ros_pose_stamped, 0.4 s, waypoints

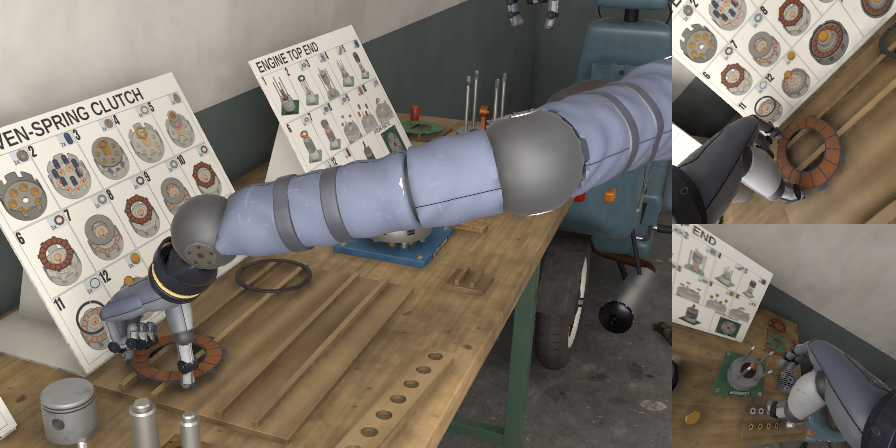R 552 -247 293, 0 0 -100, 100 -3 0, 54, tips 15 12 125, 24 81 126, 6 82 125, -10 40 66, -22 39 59. L 426 728 25, 1 1 -100, -99 -15 -1, 55, tips 15 0 125, 15 -95 126, 6 -44 67, -9 -40 59, -21 -40 54. Base. Camera -293 1191 532, 64 -67 -37, -73 -69 0
right_pose: {position: {x: 0.5516, y: -0.2470, z: 0.2927}, orientation: {x: 0.719, y: 0.695, z: -0.002, w: 0.001}}
right_gripper: {position: 0.0543}
right_thumb: {thumb_x: 0.0150, thumb_y: 0.0122, thumb_z: 0.1245}
right_index: {index_x: 0.0235, index_y: 0.0812, index_z: 0.1258}
right_middle: {middle_x: 0.0058, middle_y: 0.0817, middle_z: 0.1255}
right_ring: {ring_x: -0.0100, ring_y: 0.0404, ring_z: 0.0658}
right_little: {little_x: -0.0217, little_y: 0.0388, little_z: 0.0594}
left_pose: {position: {x: 0.4261, y: 0.7280, z: 0.0248}, orientation: {x: -0.759, y: 0.651, z: -0.002, w: 0.007}}
left_gripper: {position: 0.0549}
left_thumb: {thumb_x: 0.0153, thumb_y: 0.0004, thumb_z: 0.1247}
left_index: {index_x: 0.0148, index_y: -0.0953, index_z: 0.1259}
left_middle: {middle_x: 0.0061, middle_y: -0.0438, middle_z: 0.0669}
left_ring: {ring_x: -0.0094, ring_y: -0.0400, ring_z: 0.0591}
left_little: {little_x: -0.0208, little_y: -0.0403, little_z: 0.0538}
base: {forward: 0.0000, left: 0.0000, turn_left: 0.000}

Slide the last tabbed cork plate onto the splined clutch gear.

right_pose: {position: {x: 0.5516, y: -0.2475, z: 0.2928}, orientation: {x: 0.719, y: 0.695, z: -0.002, w: 0.001}}
right_gripper: {position: 0.0550}
right_thumb: {thumb_x: 0.0143, thumb_y: 0.0111, thumb_z: 0.1245}
right_index: {index_x: 0.0245, index_y: 0.0811, index_z: 0.1258}
right_middle: {middle_x: 0.0058, middle_y: 0.0822, middle_z: 0.1255}
right_ring: {ring_x: -0.0101, ring_y: 0.0404, ring_z: 0.0650}
right_little: {little_x: -0.0214, little_y: 0.0387, little_z: 0.0594}
left_pose: {position: {x: 0.4265, y: 0.7185, z: 0.0521}, orientation: {x: -0.757, y: 0.653, z: -0.002, w: 0.006}}
left_gripper: {position: 0.0406}
left_thumb: {thumb_x: 0.0161, thumb_y: -0.0228, thumb_z: 0.1246}
left_index: {index_x: 0.0154, index_y: -0.0732, index_z: 0.1274}
left_middle: {middle_x: 0.0061, middle_y: -0.0448, middle_z: 0.0632}
left_ring: {ring_x: -0.0104, ring_y: -0.0410, ring_z: 0.0571}
left_little: {little_x: -0.0208, little_y: -0.0404, little_z: 0.0518}
base: {forward: 0.0000, left: 0.0000, turn_left: -0.001}
